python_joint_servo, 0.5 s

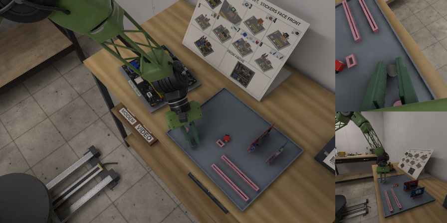R joints 14 66 86 -73 47 -39, 930 -384 20, -3 -71 -71, -100 5 0, 18. Torso joints 806. Base. Camera 727 -712 850, 19 50 -84, 88 -47 -8
arm.servo_j([0.238, 1.150, 1.506, -1.276, 0.815, -0.680])
arm.gripper.move(0.018)
torso.move(0.806)
base.move(0.000, 0.000, 0.000)

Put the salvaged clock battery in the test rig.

arm.servo_j([0.218, 1.091, 1.545, -1.247, 0.828, -0.704])
arm.gripper.move(0.000)
